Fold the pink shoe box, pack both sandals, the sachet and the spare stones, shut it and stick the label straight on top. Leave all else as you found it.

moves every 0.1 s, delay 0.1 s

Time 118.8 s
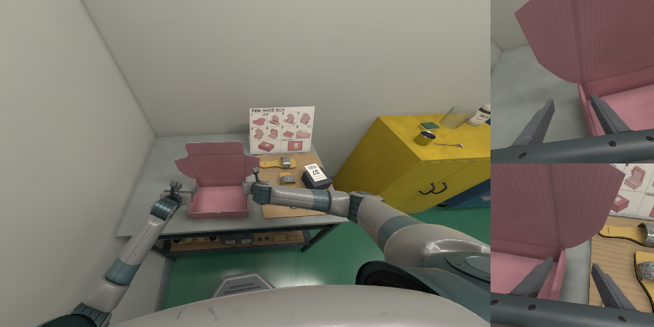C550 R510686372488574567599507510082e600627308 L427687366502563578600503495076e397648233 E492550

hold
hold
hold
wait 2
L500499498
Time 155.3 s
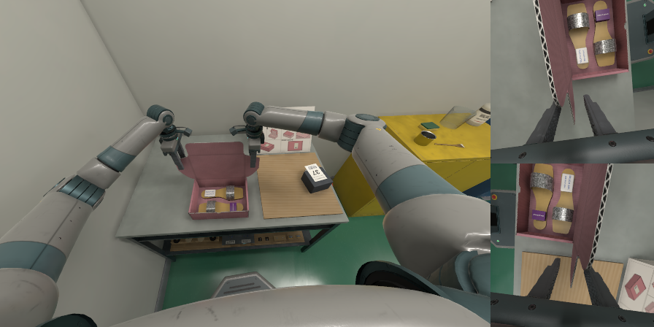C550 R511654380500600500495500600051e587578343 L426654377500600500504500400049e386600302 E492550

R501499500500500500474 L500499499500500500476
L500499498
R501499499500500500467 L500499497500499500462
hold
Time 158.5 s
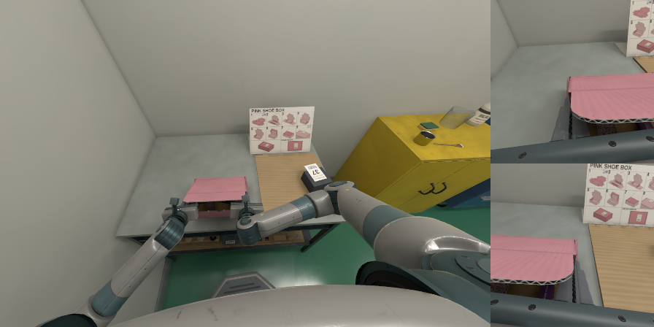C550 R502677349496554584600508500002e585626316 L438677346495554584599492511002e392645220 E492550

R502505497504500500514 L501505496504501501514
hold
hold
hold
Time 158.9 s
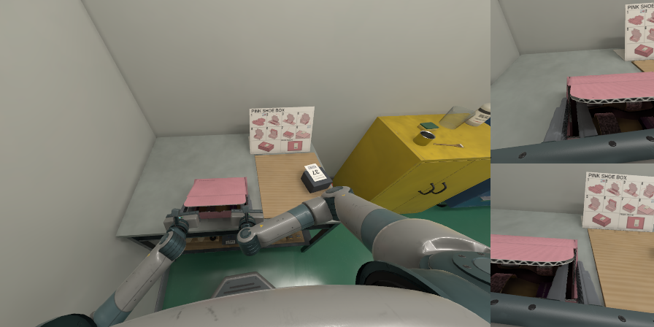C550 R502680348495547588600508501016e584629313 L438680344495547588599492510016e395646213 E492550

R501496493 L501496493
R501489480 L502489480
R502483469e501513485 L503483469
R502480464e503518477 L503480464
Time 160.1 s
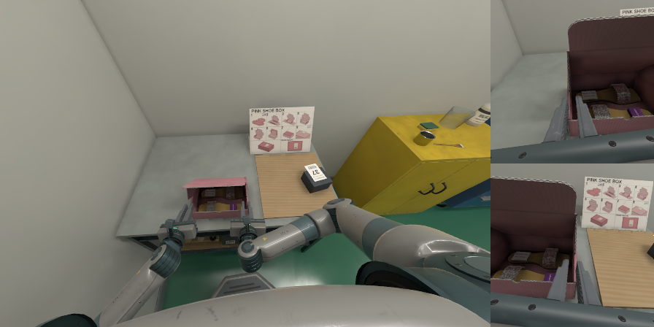C550 R503674336495547588600508501016e585635305 L438674332495547588599492509016e392643204 E492550

L501499498
hold
L501499498
hold
hold
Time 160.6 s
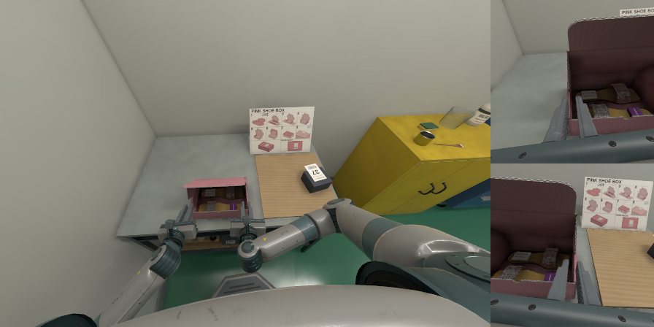C550 R503674336495547588600508501016e585635305 L439674332495547588599492509016e392643203 E492550

hold
hold
R484490490494490493506e497501500 L477498501498497497503
R468481481488480487512 L453495504495492494511
R454473473483471483500 L434490514490483489500
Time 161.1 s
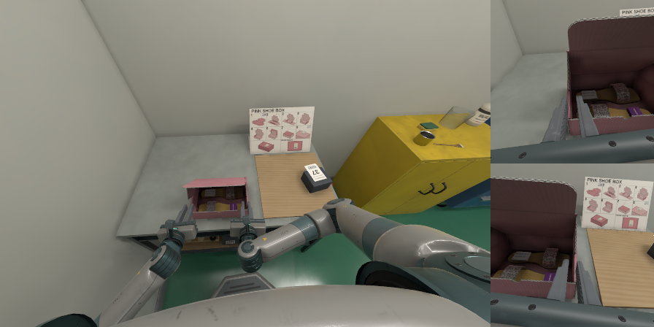C550 R501673334493550586600505505028e584635306 L435674332495548588599491511028e389641204 E492550

R449470471483467483506 L431487524486475485509e479495542
R449470470484464484500 L437484533483471483500e492505560
R450470471486462486506 L448482537482472483512e500507572
R455467473490461487500 L466482538481480485500e501504578
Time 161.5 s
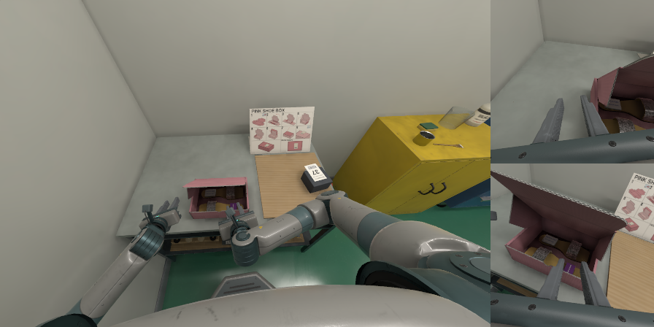C550 R487665327478565573593491536034e578631313 L416671339484559579592481533036e384640213 E492550

R460463477493461487508 L484481539480490486515
R468456485498462486500e477447547 L506483540480506487500
R476449493502463485509e480437549 L524483541481519486515
R486445503506465483500e485427549 L539484541484532485500
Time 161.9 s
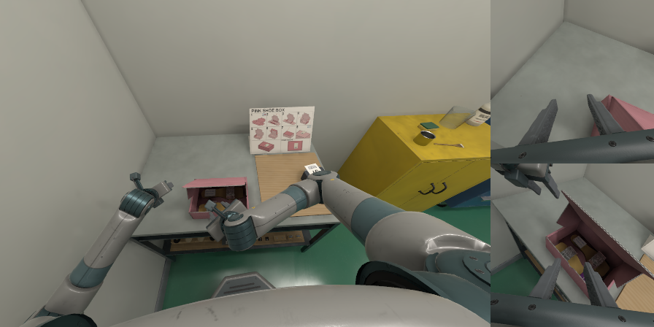C550 R473653319462576553568484572048e569619326 L408665351484577561582476552063e383640237 E492550

R494444511510466483503e492423544 L549485540488539483514
R500454519515467485500e507429535 L554488537492543483500
R504469525519468489500e522440524 L556492534495544483511
R506489531523471493500 L558497530498545485500
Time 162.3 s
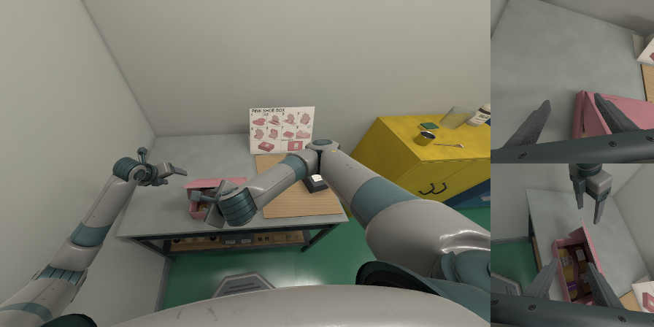C550 R469637321457578545531466589060e566596340 L421662364519586547592467523092e379631257 E492550

R506505534526473497500 L558501526501545486510
R503516533523479499500 L559507522504546486500e530491551
R497520530518484500500 L559511519507545486511
R490522525511491501500 L559514516509544485500
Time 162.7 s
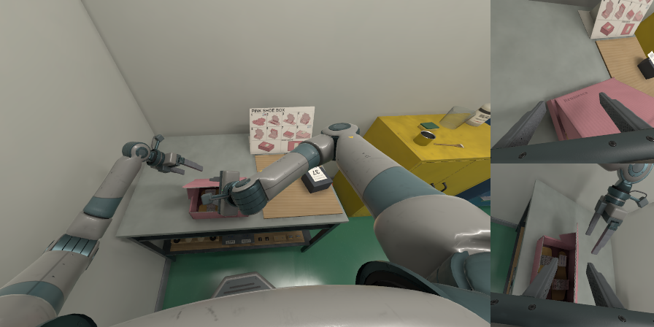C550 R470636332447569550502442582060e577586343 L439662373552581528586453478113e384626274 E492550

R485521520 L556514514511541484500
R488515513 L540510509509529488500
R493508506 L523505505506516493500
L508501500
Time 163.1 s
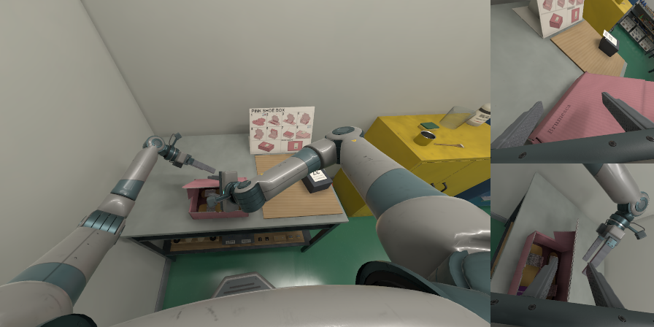C550 R466643339443564552496435576060e579589341 L457667378573568506557445439124e397624289 E492550

hold
hold
hold
R500499500501500500476
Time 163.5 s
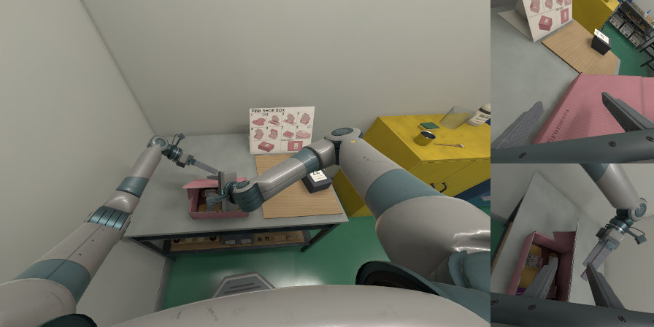C550 R466644340443564552496435576060e579589341 L459667379574567504553445435124e399624291 E492550

R501499500501500500460
R500499499502500500460
R501499498503500500472
R500501496507500500500
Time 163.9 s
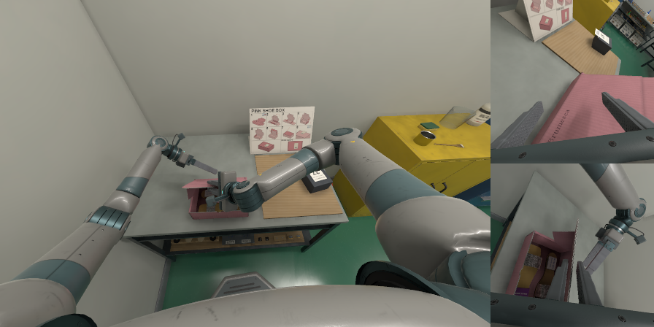C550 R465644340443563552496434575018e579589341 L459667379574567504553445435124e399624291 E492550

R501503495512499501500e494514495
R501506493520499501500e490525491
R501508493527499501500e486533487
R500510493532499502500e485540482
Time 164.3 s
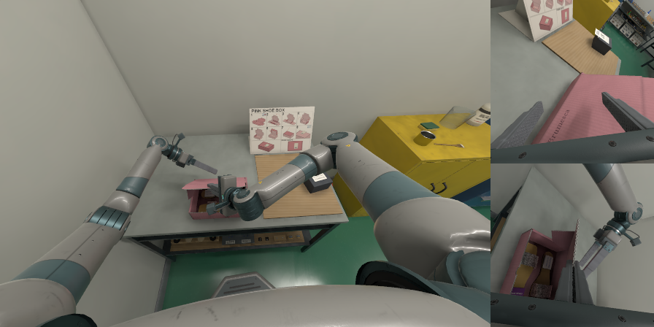C550 R466645339442554561496424565002e576596339 L459667379574567504553445435124e399624291 E492550

R500510494534500502500e484541480
R500511494535500502500e483539479
R501511494535500502500e489542475
R501511495536500502500e495543472
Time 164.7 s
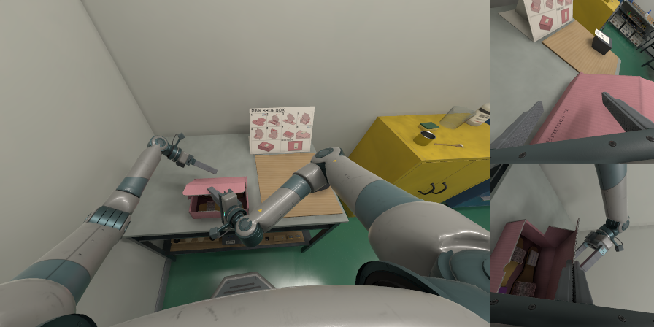C550 R465648337441532574498408538002e572606334 L458667379574567504553445435124e399624291 E492550

R501511496535500502500e500543468
R501511498535500502500e500540467 L501498499
R501511498535500502500e500538467
R501512500535500501500e498534469
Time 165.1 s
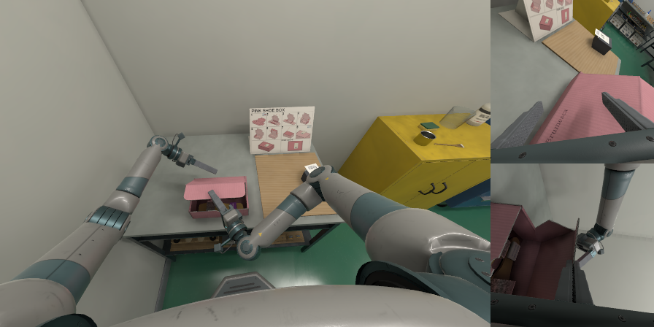C550 R465652337441500580500400501002e571620325 L458667379574567504553445435124e399624291 E492550

R501512501534500501500
R501511500531500501500e489524476
R501512497524501501500e490522477
R502514487507501500500e501518478
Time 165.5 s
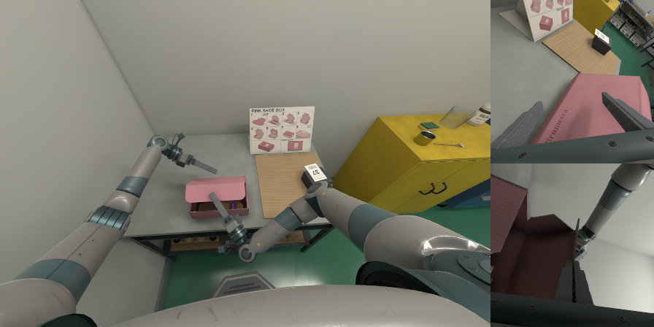C550 R465656337441470575503407464002e570629316 L459667379574567504553445435124e399624291 E492550

R502515477489501499500e510514482
R503517471475501498500e516509486
R503517471471500498500
R502513479478500499500
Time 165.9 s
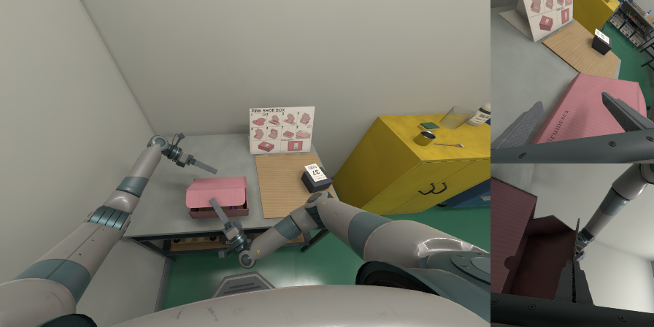C550 R466662331441476577501404471002e573635308 L459667379574567504553445435124e399624291 E492550

hold
hold
hold
hold
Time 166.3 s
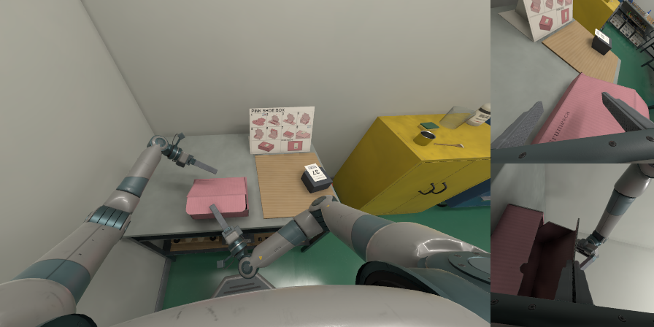C550 R466664327441487580501401485002e574636307 L458667379574567504553445435124e399624291 E492550

L500512491
L500525483500499500500
L500534478
L500533479500498500500
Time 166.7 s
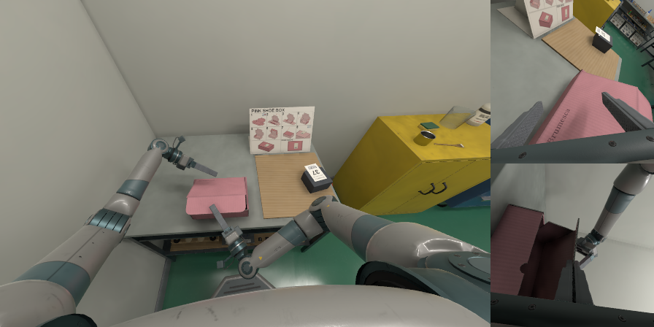C550 R466664327441487580501401485002e574636307 L458672376574567504553445436124e398625289 E492550

L501528484
L501522489
L501514493
R501499499499500499523
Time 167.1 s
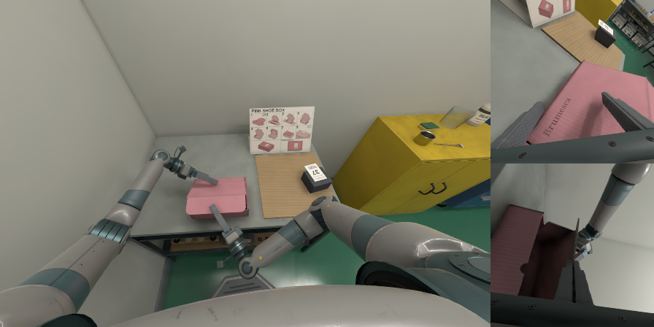C550 R466664327441488580501401485002e574636307 L458681372574567506554445436124e399630283 E492550

hold
R501499499
R500499499500500500500
R502499497500500500503
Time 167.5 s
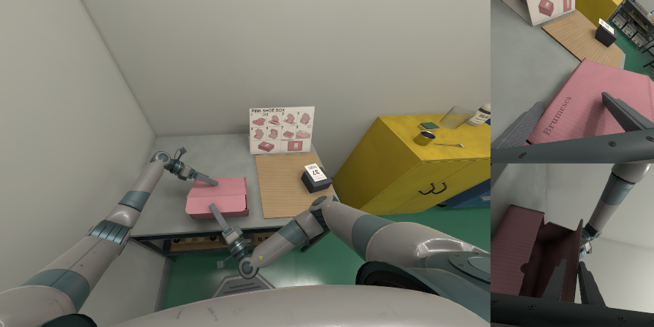C550 R466664327441489580500401486025e575636307 L458682371574567506554445436124e399631283 E492550

R511501485
R520503472e513506489
R522504464496501499500e514508485
R516502466491503499496e510509485
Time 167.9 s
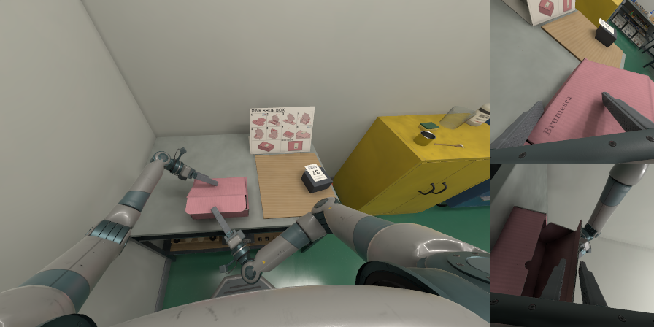C550 R470665322441489580500401487028e577637306 L458682371574567505554445437124e399631283 E492550

R502498476481507497500e498510486
R487495485473511495495e483512487
R476492491467515494500e466514485
R471492492466518493495e450517481
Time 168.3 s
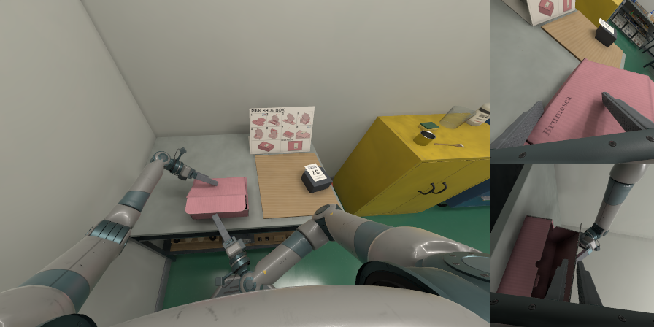C550 R469664315450513585495401513019e574641300 L458682371574567506554445437124e399631283 E492550

R468490493466522493500e435523466
R469490492468524492500e428527449
R478493493476519494500e443521453
Re467512469
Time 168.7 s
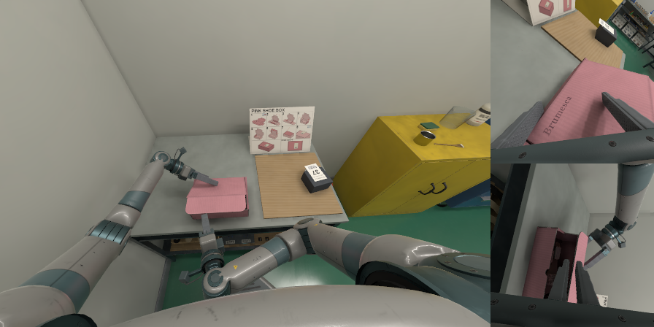C550 R460662314470544585495411545014e559647291 L458682371574567505554445437124e399631283 E492550

hold
hold
hold
hold
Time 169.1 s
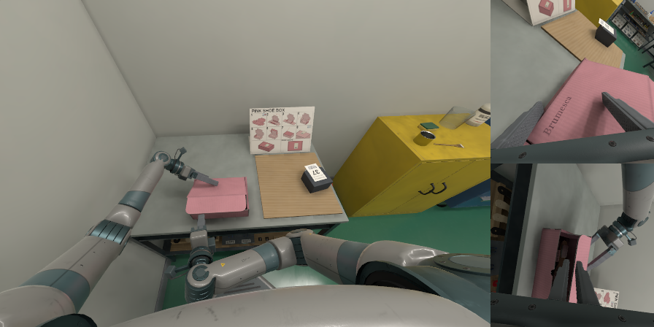C550 R458662313477551583496415552014e551650284 L459682371574567505554445437124e399631283 E492550

R498500503500500500495e500500498
R497501507499501500486e500502496
R497502512e500503493
R497503513e501504492
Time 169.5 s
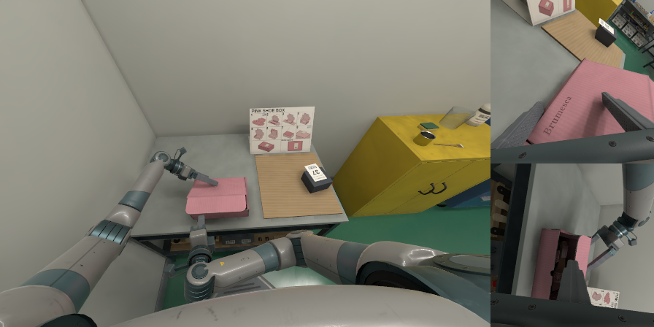C550 R458662315477552582496415552000e551650283 L458682371574567505554445437124e399631283 E492550

R498506512503501501500e504505488
R499511510507500501500e506504489
R500515506511500501500
R501517505515500501500
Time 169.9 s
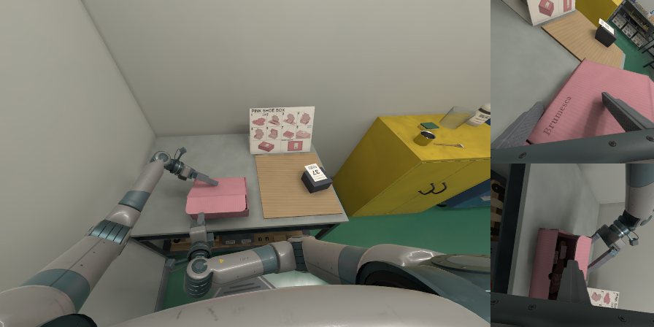C550 R457665318478549584497413550000e552652279 L458682371574567506554445437124e399631283 E492550

R501519505517500501500
R501519506518500501500
R501519508517499501500
R501518509517499501500
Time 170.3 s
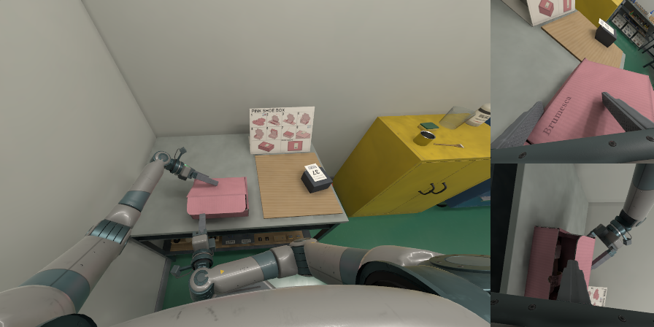C550 R456671320478530593498405531000e554653277 L458682372574567506554445436124e399631283 E492550

R501517511516499501500
R501516513515500501500
R501516516512500501500e493497506
R501515518508501500500e493497508
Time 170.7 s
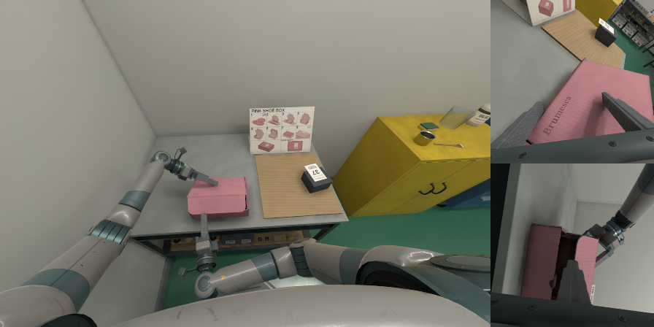C550 R456676323477515596499401516000e554653277 L458682372574567506554445436124e399631283 E492550

R501513520504500500500
R501511522
R501509523502500500500
R501507524
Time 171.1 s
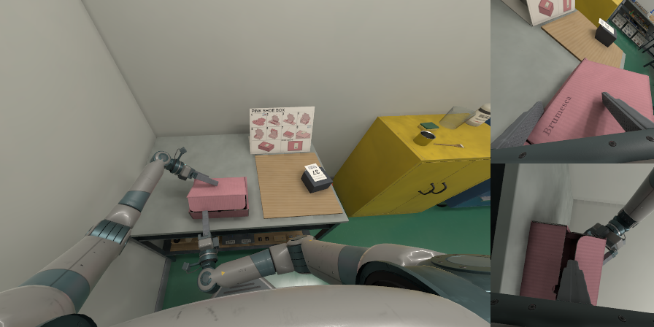C550 R456681329477510597499401510000e552652279 L459682371574567506554445436124e399631283 E492550

R501504518502501500500
hold
hold
hold
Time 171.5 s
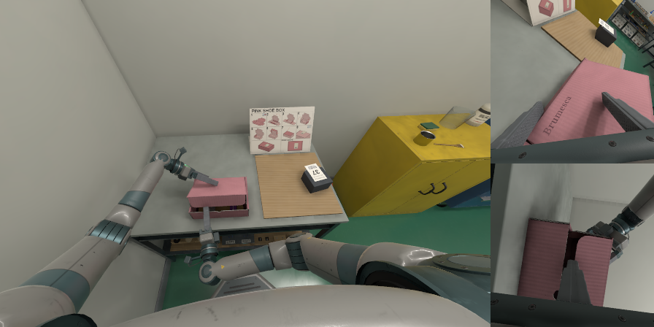C550 R456683334477508597499400508000e551651281 L459682371574567506554445436124e399631283 E492550

hold
R502498501491500500500
R502498501481500499500e511497509
R502498501475500499500 L501500499502500501500
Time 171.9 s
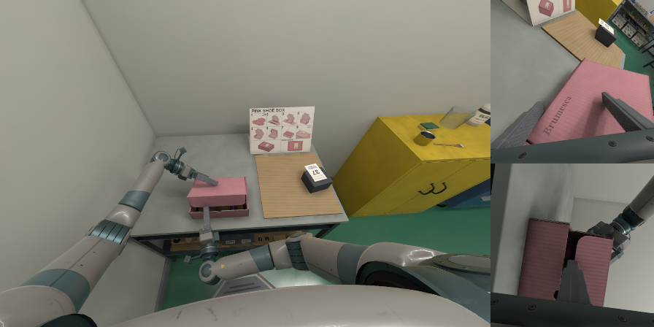C550 R456683334477512597499401512000e551651281 L459682371574567506554445436124e399631283 E492550

R502497501476499499500 L501501499504500501500
R501498500484499499500 L501502498507501501500
R501498499 L501503497509501502500
R501499498497500500500 L502504497510501502500
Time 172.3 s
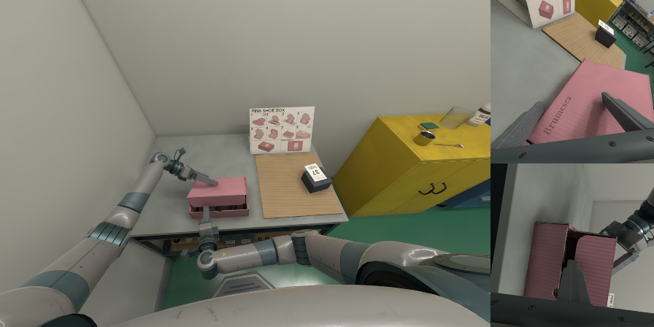C550 R456683334477536590497407536000e555650284 L458682372575566508554447434124e399631282 E492550

R501500498 L502505496511501502500
R501500498 L501505496511501502500
R501500499 L501506496511501503500
L501506496511501503500
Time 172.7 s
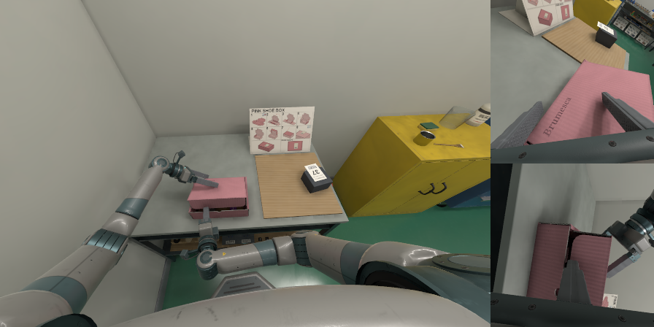C550 R456683333477538590497408538000e555650283 L459682371574565515554455429124e398634277 E492550

L501507496511501503500
R501498501 L501506496509501503500
L501506497
hold
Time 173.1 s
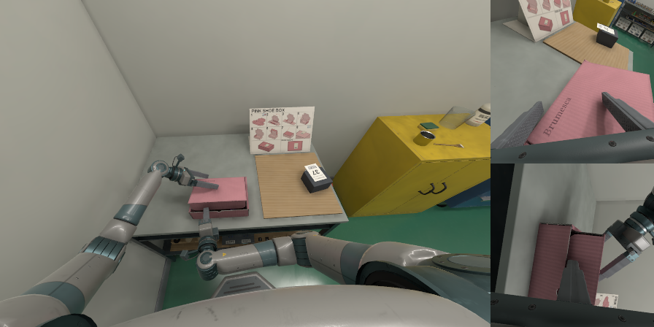C550 R456684333477538590497408538000e555651283 L459683371574564522555462425124e397636273 E492550

hold
hold
R501496495
R502494487501500500510
R505488477 L501506497506501503500
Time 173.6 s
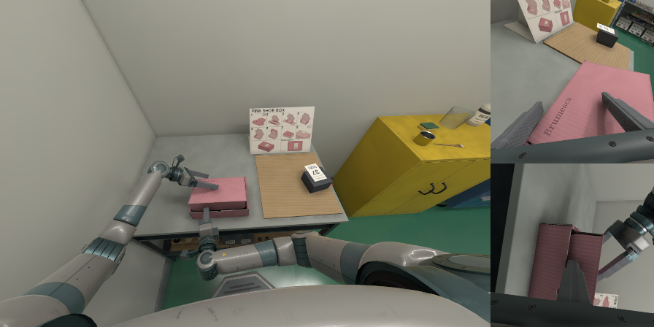C550 R456684333477538590497408538000e555651283 L459683371574564522555463425124e397636272 E492550

R509482472501500500506e505504491 L501507497510501503500
R510481471e506503492 L501505498514501503500
R509482475 L501504499515500502500
R507488483 L501504499515500502500
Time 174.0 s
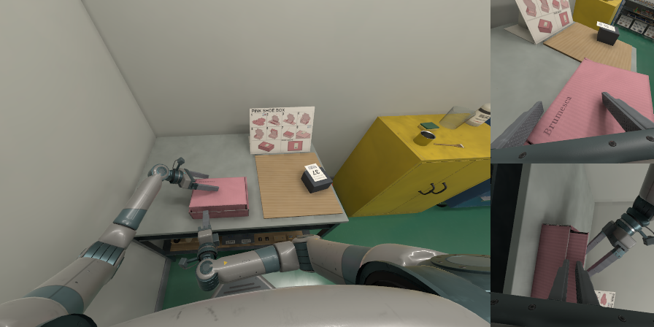C550 R458680325477537590497407538014e557652280 L459684370573563526555469422124e396638269 E492550

L501504500514500502500
L501504499513500502500
L501505499512500502500
L500505499512500502500
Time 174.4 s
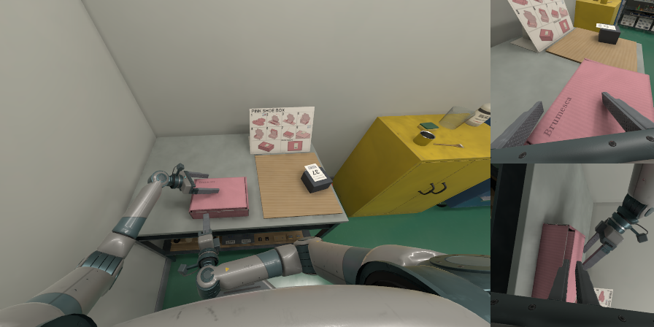C550 R459677321477537590497407537014e558653278 L459686371572559535555481418124e397641263 E492550

L500504500511500502500
L500503500508500501500
L501502500505500501500
hold
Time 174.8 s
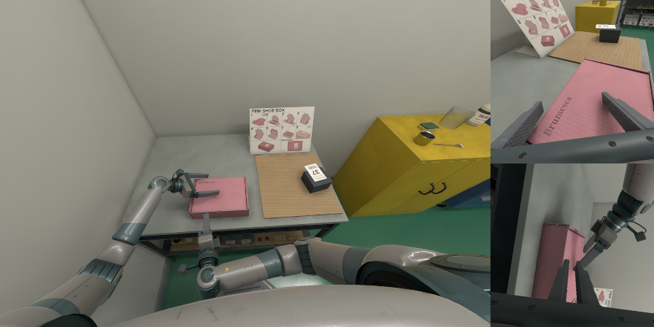C550 R459677321477537590497407537014e558653278 L459687370572556541555491417124e397643259 E492550

hold
hold
hold
R508495501500499500503 L497490501501499503500
R516491502500498499507 L492478501500498504485
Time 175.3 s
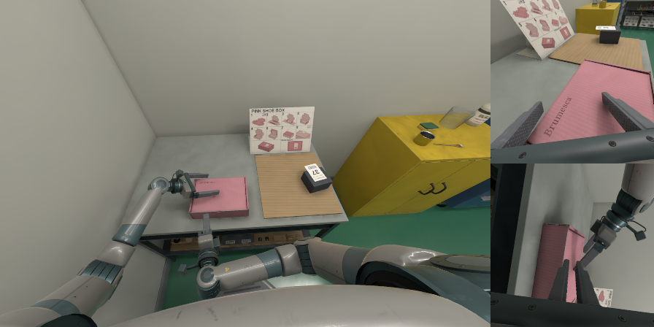C550 R459677321477537590497407537014e558653279 L459686371572555542555491417124e398643258 E492550

R523487503500497498500 L485467499497495506500
R526486503501497498503 L480463494493491508460
R527485502501497498500e528494513 L475466486489485511472
R527486503501497498503 L470469480487480513470
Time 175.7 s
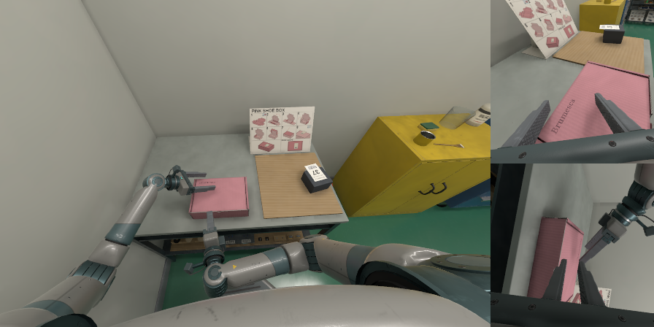C550 R465674322475537589495407537024e564652280 L455679370567560543559492420082e393641257 E492550

R526485503501497498500 L467472476486475515500
R526485504501497498503 L465473474486472516472
R527486504501497498500 L463474473488469517500e496499496
R526487503501497498500 L464475474490469516500e502501499
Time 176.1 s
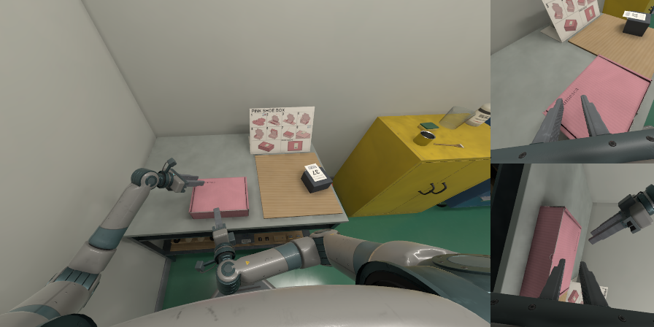C550 R473669323472537589491407536030e573650284 L445670363546576547578492438024e386638254 E492550

R519490502 L474481481494477512500
L485489489
hold
L498499498499498501500
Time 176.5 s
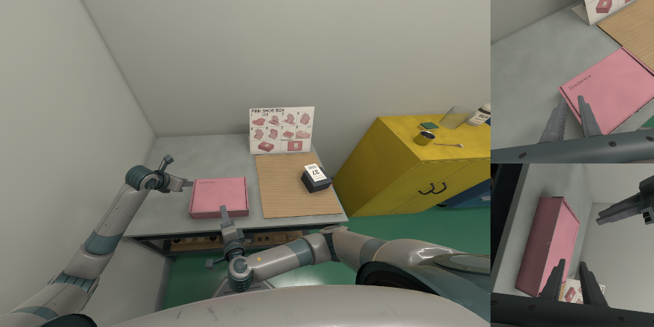C550 R479666324471537588489407535030e580648286 L435663357521584550592500462024e385638253 E492550

hold
hold
hold
R525496515501505500500
